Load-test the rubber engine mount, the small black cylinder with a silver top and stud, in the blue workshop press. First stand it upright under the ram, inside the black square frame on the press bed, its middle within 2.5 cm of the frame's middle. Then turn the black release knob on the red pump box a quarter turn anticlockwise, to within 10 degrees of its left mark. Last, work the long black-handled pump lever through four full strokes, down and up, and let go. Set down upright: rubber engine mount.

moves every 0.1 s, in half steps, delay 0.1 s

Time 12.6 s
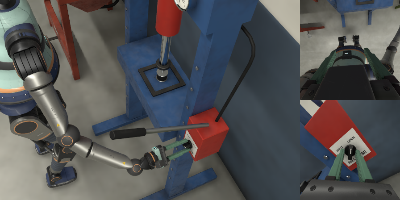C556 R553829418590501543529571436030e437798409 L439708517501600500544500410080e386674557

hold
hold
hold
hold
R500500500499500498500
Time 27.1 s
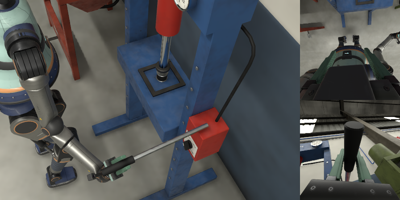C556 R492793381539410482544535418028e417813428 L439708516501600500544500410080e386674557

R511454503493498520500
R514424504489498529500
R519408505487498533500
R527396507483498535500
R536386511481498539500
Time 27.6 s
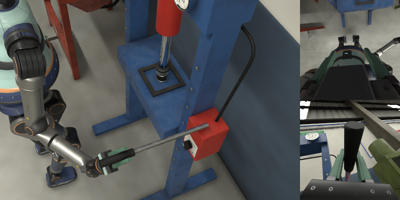C556 R494773382558419490537537415028e401813428 L439708517501600500544500410080e386674557

R545382514481500539500
R549392513481500536500
R543420510486500529500
R531448505490500519500
R516476500496500509500
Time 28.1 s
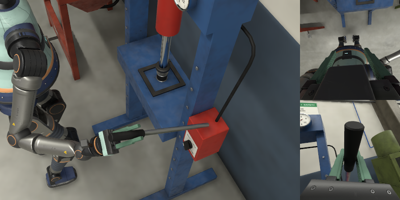C556 R504746388581442501525533409028e391803410 L439708517501600500544500410080e386674557

hold
R506492494
hold
R506492494499500498514
hold
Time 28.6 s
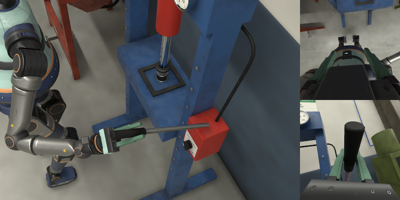C556 R505745388583444502525533409028e390801406 L439708517501600500544500410080e386674557

hold
hold
R496502500500500500538
R479514500e475496505
R461528500e456496516
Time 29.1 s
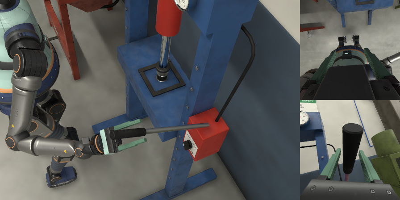C556 R505744387582443502525533409055e391801406 L439708517500600500544500410080e386674557

R444538500e443498528
R438542501e440498537
R438542501e441496538
R441540502e449494536
R452534500e460494530
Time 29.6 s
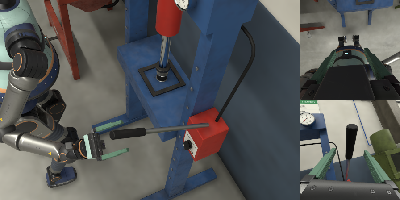C556 R490755387583444502524533409080e376800413 L439708517500600500544500410080e386674557

R462526499e469494522
R478514499e484496512
Re494498506
R500500500
hold
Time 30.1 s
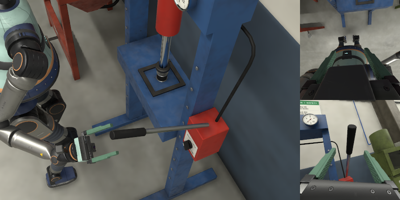C556 R483759387582443502525533409080e370799419 L439708516500600500544500410080e386674557

hold
hold
hold
hold
hold
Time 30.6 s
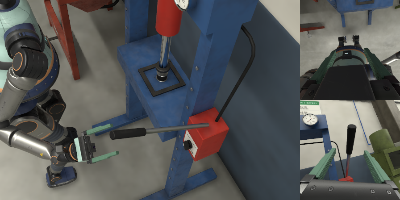C556 R483759387582443502525533409080e370799419 L439708516501600500544500410080e386674557

hold
hold
hold
hold
hold
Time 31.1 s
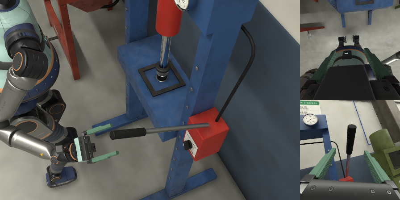C556 R483759387582443502525533409080e370799419 L439708517501600500544500410080e386674557

hold
hold
hold
hold
hold
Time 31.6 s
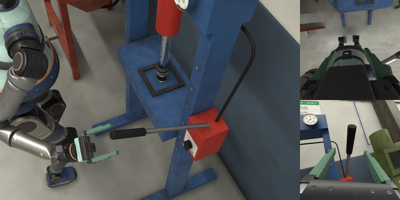C556 R483759387582443502525533409080e370799419 L439708517501600500544500410080e386674557

done
